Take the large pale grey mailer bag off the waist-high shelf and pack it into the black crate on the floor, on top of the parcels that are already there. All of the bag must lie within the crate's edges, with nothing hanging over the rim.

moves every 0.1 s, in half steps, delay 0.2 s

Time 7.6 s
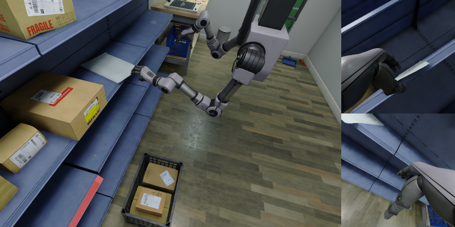C546 R542648579500600500406500533096t515488623i526605624m505606625r484606622l460602603e614661592 L464660487427556540549583474045t515483624i523423626m505423625r487423622l466422609e585679447

L454504525t500495500i499506500m500505500r500505500l501505500
L463502519t500492500i499507500m500508500r501507500l502508500
L475494514t500489500i499509500m500510500r501508500l502510500
R498500501 L491490504t500489500m500510500r501509500l502510500
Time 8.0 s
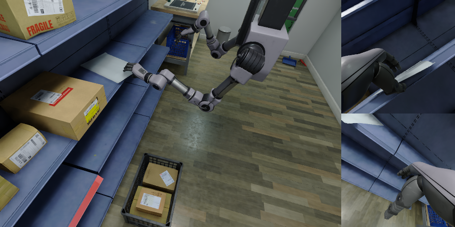C546 R542648579500600500406500533096t515488623i526605624m505606625r484606622l460602603e614661592 L453660493427556540549583474036t515479624i523428626m505428625r487427622l466427609e576675452

Lt500497500i499506500m500505500r500505500l501505500
L502500499t500497500i500505500m500504500r500505500l501504500
Li500503499m500500499r500505500l501504500
Lt501493499i500504499m500502500r501506500l501505500
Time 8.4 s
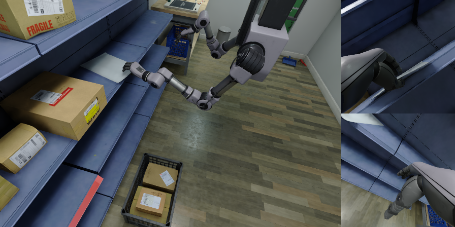C546 R542648579500600500406500533096t515488623i526605624m505606625r484606622l460602603e614661593 L452659493427556540549583474020t515471624i522435626m505436625r488435622l468436610e575675453

Lt500499500i500504500m500503500r500502500l501503500
Lt500497500r500503500l501504500
Lt500497500i500504500m500505500r500505500l501506500
Lt500496500i499505500m500505500l501506500
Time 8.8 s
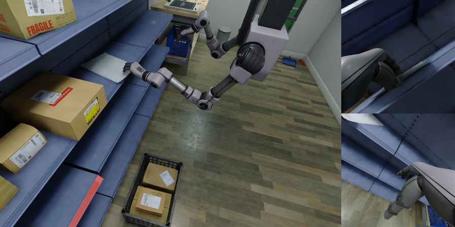C546 R542648579500600500406500533096t515488623i526605624m505606625r484606622l460602603e614661592 L452659493427556540549583474013t515468624i522441625m505439625r488440622l469441610e575675453

Lt500496500i500505500m500505500r501506500l501506500
Lt500496500i500505500m500505500r501506500l501506500
Lt500496500i499506500m500505500r501506500l501505500
Lt500496500i499506499m500505500r500506499
